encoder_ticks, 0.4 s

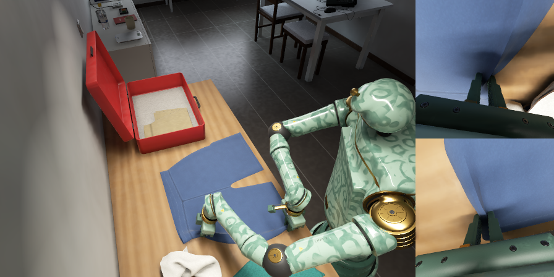R joints 77 -3 -103 104 -146 101 53, 287 80 14, 0 1 -100, 44 -90 -1, 14. L joints 76 24 -82 70 82 -86 85, 623 167 16, 26 4 -96, -19 98 -1, 14. Torso joints 289. Base. Camera 446 701 1080, 17 -70 -70, -98 -20 -4
2921,2017,873,3230,381,3200,2654,14,2910,2322,1112,2843,2983,1075,3016,14,289,0,0,2048

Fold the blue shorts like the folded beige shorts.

2917,2030,874,3231,385,3194,2651,8,2909,2311,1112,2830,2981,1078,3013,7,289,0,0,2048
